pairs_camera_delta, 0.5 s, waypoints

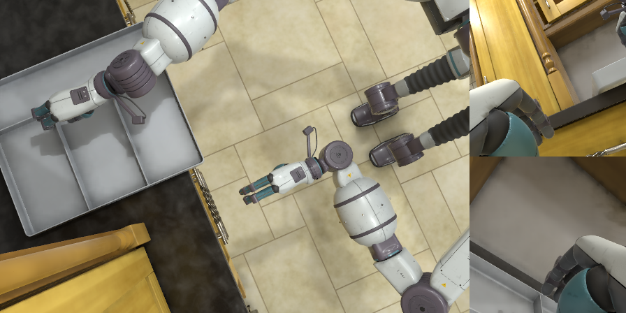R -431 -90 1183, -53 23 82, -79 20 -57, 35, tips 21 30 153, 30 86 155, 6 86 154. L 46 93 1342, -78 35 52, 44 -29 85, 37, tips 22 -29 153, 30 -87 154, 6 -86 154. Camera 2196, 0 -10 -99

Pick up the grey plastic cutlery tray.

R: position x=-29 y=+38 z=+51 rotation rx=+26.6 ry=+11.4 rz=+2.6 grip=-1 thumb thumb_x=+0 thumb_y=+0 thumb_z=+0 index index_x=+0 index_y=+0 index_z=-1 middle middle_x=+0 middle_y=+0 middle_z=-1 | L: position x=-72 y=+29 z=+37 rotation rx=-10.2 ry=+0.2 rz=+3.5 grip=-1 thumb thumb_x=+0 thumb_y=+1 thumb_z=+0 index index_x=+0 index_y=+0 index_z=+0
